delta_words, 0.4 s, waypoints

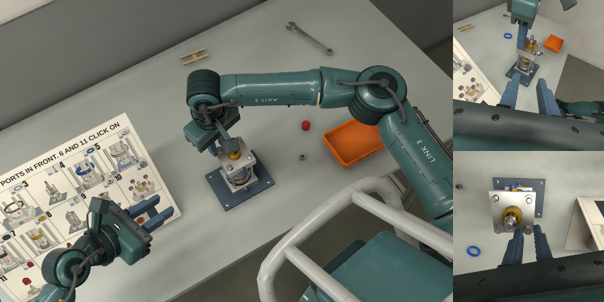R -114 855 474, -1 100 0, -73 -1 -69, 18. L -216 795 314, 59 47 66, 74 0 -67, 28. Base. Camera 1019, -10 88 47, 99 11 0

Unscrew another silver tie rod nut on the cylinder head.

R up 4 tipnear 1 cw 50 B500500500
